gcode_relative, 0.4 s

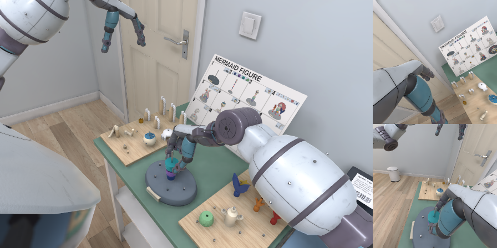R 562 190 101, -38 12 -92, 31 95 -1, 20, tips 22 30 153, 23 84 155, 9 56 79. L 636 562 330, 0 0 -100, -100 0 0, 119, tips 21 14 152, 30 -130 154, 6 -130 154. Camera 239 -167 609, 57 56 -60, 74 -67 8

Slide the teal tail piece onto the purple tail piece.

T1 G91 G1 X0.2 Y-0.1 Z-3.4 A0.0 B0.0 C0.0 S5.7
T1 M100 (thumb) -0.5 -6.9 1.1
T1 M100 (index) -0.5 6.9 1.5
T2 G91 G1 X0.1 Y0.0 Z0.0
